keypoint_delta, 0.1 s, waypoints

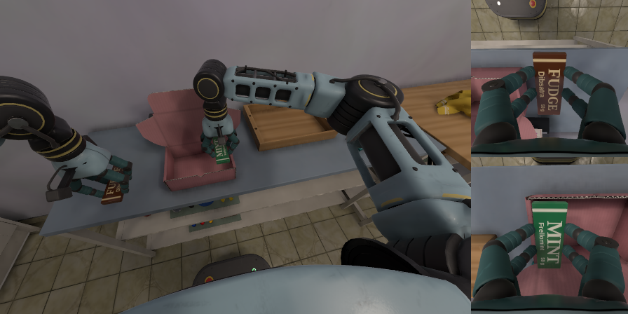R -48 390 335, 1 100 -1, -98 1 -22, 37, tips 18 -26 130, 19 27 130, -19 27 131, -19 -27 131. L -301 351 183, 0 100 0, -98 0 -20, 37, tips 19 26 131, 19 -27 131, -19 -27 131, -19 26 131. Base. Camera 511, 0 79 61, 100 0 0

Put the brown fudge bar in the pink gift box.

R451509510484500499512499506t500508498i500484496m500491498r500512497 L500500500515499502487499497t500489497i500517495m500517495r500485495 B500501500
